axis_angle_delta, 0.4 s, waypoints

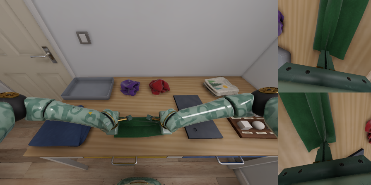R 413 -132 54, 39 0 -92, 92 0 39, 3. L 411 130 53, 38 0 -92, -92 1 -38, 3. Base. Head 0 46. Camera 146 0 597, 70 0 -72, 0 -100 0

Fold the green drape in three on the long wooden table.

right position: -0.8 -0.1 -2.5; rotation: -0.03 -1.00 0.01 2.4; gripper: 0.5
left position: -0.8 0.1 -2.5; rotation: 0.02 -1.00 -0.02 2.4; gripper: 0.5
base: 0.0 0.0 0.0
